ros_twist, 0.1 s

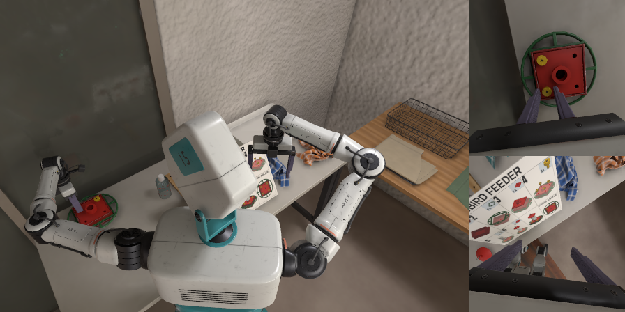R 414 -151 299, 0 0 -100, 0 -100 0, 128. L 396 664 55, 0 0 -100, -73 -68 1, 35. Base. Camera -359 -70 1120, 72 4 -69, 6 -100 0

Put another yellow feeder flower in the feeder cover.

right_twist: {linear: {x: 0.000, y: 0.000, z: 0.000}, angular: {x: 0.00, y: 0.00, z: 0.00}}
right_gripper: {position: 0.128}
left_twist: {linear: {x: 0.050, y: -0.077, z: 0.081}, angular: {x: 0.00, y: 0.00, z: 0.00}}
left_gripper: {position: 0.034}
cmd_vel: {linear: {x: 0.000, y: 0.000}, angular: {z: 0.00}}
